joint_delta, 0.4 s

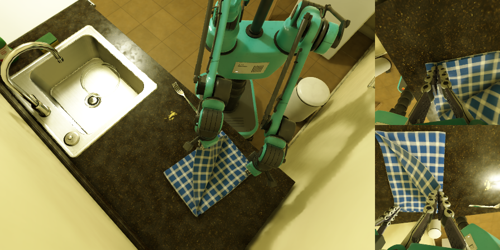R joints 12 30 119 0 90 54, 587 -297 299, 0 1 -100, -92 -40 0, 2. L joints -23 57 116 0 90 61, 671 -92 201, 0 1 -100, 61 -79 0, 2. Torso joints 203. Camera 857 -402 1220, -36 5 -93, 2 100 4

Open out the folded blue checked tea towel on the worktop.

R500500500500500501498 L501485476500500499498
